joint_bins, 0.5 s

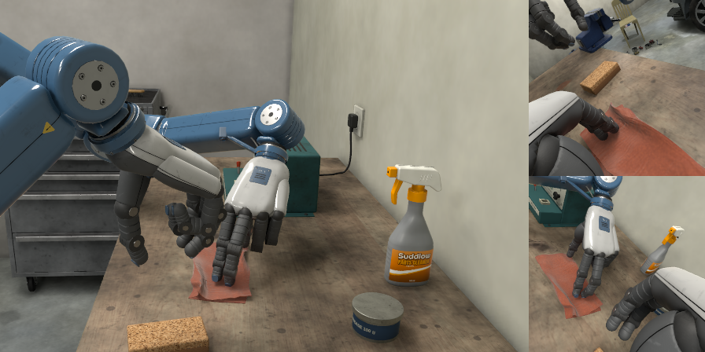R joints 30 36 -18 120 58 -92 8, 650 -198 158, -9 11 -99, 81 59 -1, 51, tips 22 30 176, 34 103 178, 9 102 178, -14 57 93, -30 55 85. L joints 49 16 -39 70 79 -96 -64, 742 56 20, -14 0 -99, 22 97 -3, 136, tips 22 12 175, 34 -147 178, 9 -149 178, -14 -57 94, -30 -55 85. Torso joints 466. Camera 762 -856 469, 3 95 -30, 100 -2 4

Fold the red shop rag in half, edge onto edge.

128 128 128 128 128 128 128 95 128 128 128 128 128 128 128 128 128 128 128 128 128 128 128 129 128 129 130 129 127 130 255 129 128 127 128 128 128 128 128 128 128 128 128 128 128 128 128
